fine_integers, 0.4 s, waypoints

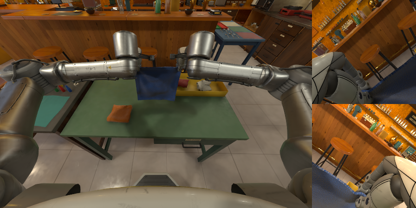R 656 -130 1102, 26 0 -97, 97 0 26, 0, tips 17 41 135, 25 56 136, 7 56 136, -11 51 132. L 656 97 1102, 26 8 -96, -97 0 -26, 0, tips 17 -40 136, 25 -55 136, 6 -54 136, -11 -51 132. Base. Head 0 50. Camera 133 0 1414, 64 0 -77, 0 -100 0
65647,-13001,110177,20770,20847,2785,0,1683,4069,13513,2541,5595,13627,659,5571,13632,-1142,5144,13151,65639,9733,110183,-20565,20361,-1896,0,1672,-4047,13585,2461,-5463,13585,646,-5434,13570,-1094,-5124,13155,0,0,0,-16,8715

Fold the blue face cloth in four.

65770,-13026,109879,20768,20852,2798,0,1966,6186,12749,2195,4233,13081,606,4875,13287,-1143,5215,13150,65776,9810,109892,-20524,20315,-1970,36,1967,-6406,12772,2184,-4230,13105,580,-4910,13247,-1095,-5118,13156,-13,-3,1,-11,8715
